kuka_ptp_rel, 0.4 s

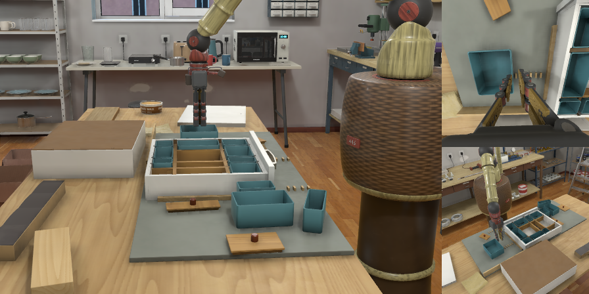R joints 45 42 31 67 0 40 -28, 512 -475 115, 0 1 -100, 30 95 1, 16. Torso joints 364. Base. Camera 1141 1200 509, -38 -89 -27, -92 39 0

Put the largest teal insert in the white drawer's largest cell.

PTP_REL {A1 0.51, A2 0.75, A3 -0.06, A4 -0.57, A5 -0.04, A6 -0.15, A7 -0.47}
